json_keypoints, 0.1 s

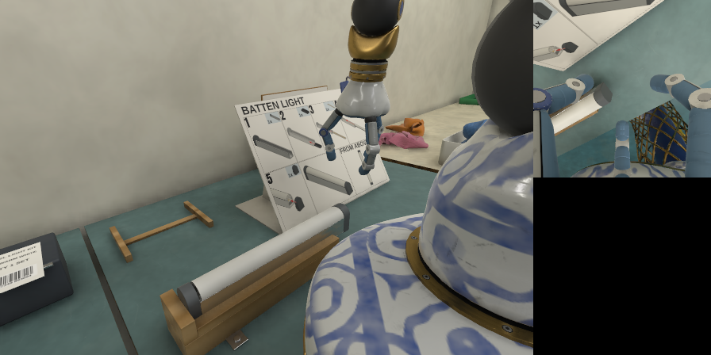R 157 -322 166, 5 -11 -99, -97 21 -8, 70, tips 0 -44 147, 37 22 147, -37 22 146. Base. Camera 218 228 351, 19 -90 -38, -98 -19 -5
{"arm": {"points": [150.9, -309.1, 284.6, 201.5, -331.8, 169.0, 113.4, -312.7, 162.1], "thumb": [0.0, -43.8, 146.7], "index": [37.1, 21.7, 146.6], "middle": [-36.9, 21.7, 146.3]}, "base": [0.0, 0.0, 0.000]}

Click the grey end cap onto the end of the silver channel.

{"arm": {"points": [139.3, -322.4, 323.1, 192.4, -359.9, 211.9, 101.3, -340.4, 201.4], "thumb": [0.0, -45.3, 146.7], "index": [38.5, 22.9, 146.6], "middle": [-38.6, 22.6, 146.3]}}
